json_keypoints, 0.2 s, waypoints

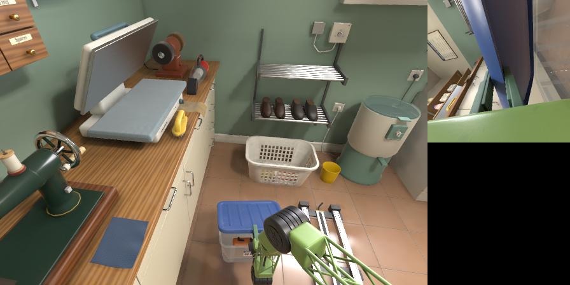R 997 -80 351, 88 -44 17, 15 -7 -99, 21. Base. Camera 467 447 1473, 71 -37 -61, -46 -89 0
{"arm": {"points": [890.8, -27.8, 331.0, 993.8, -78.5, 371.6, 1000.0, -81.5, 330.9]}, "base": [0.0, 0.0, 0.000]}

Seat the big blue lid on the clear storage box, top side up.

{"arm": {"points": [882.1, -23.8, 313.8, 986.2, -75.0, 346.0, 989.6, -76.6, 326.4]}}
